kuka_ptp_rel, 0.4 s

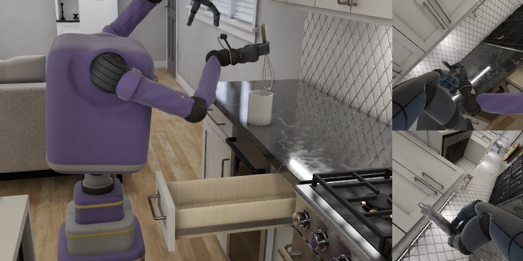R joints 66 -1 -51 85 140 74 -24, 664 -17 507, 89 42 18, 42 -91 3, 14, tips 17 25 105, 26 54 107, 7 54 107. L joints 140 8 -84 86 98 -98 79, 413 -23 599, 0 0 -100, -100 0 0, 83, tips 17 11 104, 26 -92 107, 7 -92 107. Torso joints 362. Camera -6 -1653 777, 23 91 -34, 97 -23 2

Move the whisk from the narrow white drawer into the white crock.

R: PTP_REL {A1 3.08, A2 -0.23, A3 -8.01, A4 -3.22, A5 -0.09, A6 0.34, A7 9.86}
R: GRIP(0.0)
L: PTP_REL {A1 0.03, A2 -0.03, A3 0.02, A4 -0.06, A5 0.01, A6 -0.03, A7 -0.03}
